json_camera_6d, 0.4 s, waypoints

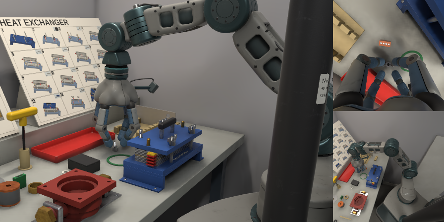R -133 71 997, -5 96 26, -49 20 -85, 32, tips 0 -26 157, 26 0 158, 0 25 158, -26 0 158. Base. Camera 369, 5 -96 -26
{"arm": {"position": [-0.133, 0.071, 0.997], "rotation": [0.871, 0.168, -0.461, -0.488, 0.202, -0.849], "gripper": 0.032, "thumb": [0.000, -0.026, 0.157], "index": [0.026, 0.000, 0.158], "middle": [0.000, 0.025, 0.158], "ring": [-0.026, 0.000, 0.158]}, "base": [0.000, 0.000, 0.000]}

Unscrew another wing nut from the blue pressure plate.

{"arm": {"position": [-0.110, -0.013, 0.966], "rotation": [0.742, 0.244, -0.624, -0.663, 0.127, -0.738], "gripper": 0.018, "thumb": [0.000, -0.018, 0.157], "index": [0.019, 0.000, 0.158], "middle": [0.000, 0.018, 0.158], "ring": [-0.019, 0.000, 0.158]}, "base": [0.000, 0.000, 0.000]}
